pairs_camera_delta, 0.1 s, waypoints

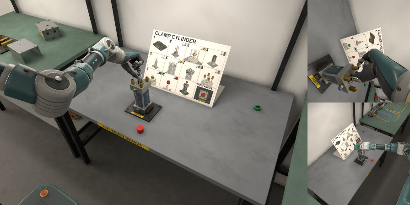R -71 -129 1003, 53 70 48, 23 -67 71, 8, tips 15 30 124, 15 64 126, 6 43 73, -10 40 66, -22 39 59. Base. Camera 771, -6 -74 -67

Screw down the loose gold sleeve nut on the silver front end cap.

position x=+0 y=+0 z=+0 rotation rx=+0.1 ry=+0.7 rz=+0.7 grip=-6 thumb thumb_x=+0 thumb_y=+4 thumb_z=+0 index index_x=+0 index_y=-5 index_z=+0 middle middle_x=+0 middle_y=+0 middle_z=+1 ring ring_x=+0 ring_y=+0 ring_z=+0 little little_x=+0 little_y=+0 little_z=+0 | base forward=+1 left=+0 turn_left=+0.0
